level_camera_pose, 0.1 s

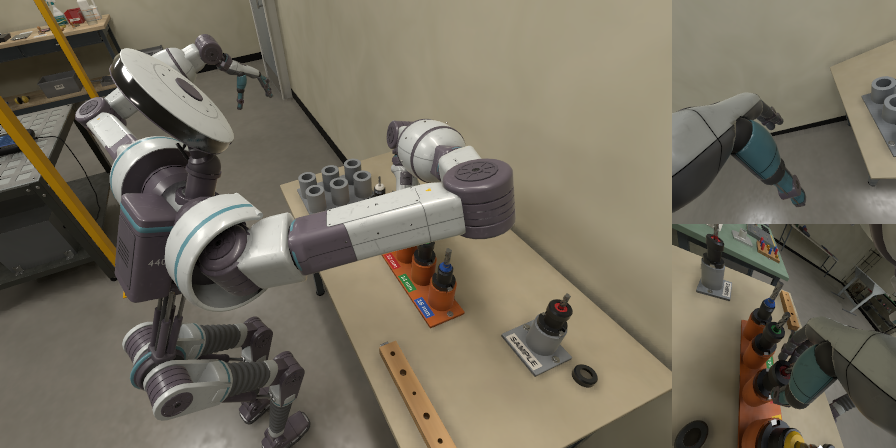R 147 751 809, 0 100 0, -15 0 -99, 49, tips 22 23 153, 33 92 155, 9 93 154. L -394 586 1423, 0 100 0, -75 0 -66, 119, tips 22 14 152, 30 -130 154, 6 -130 154. Camera 916, -7 68 73, 99 10 0
R537688452500600500485500401049t500500500i500500500m500500500 L401646606500600500425500434119t500500500i500500500m500500500

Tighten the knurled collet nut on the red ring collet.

R537688452500600500482500402041t500504500i500494500m500495500
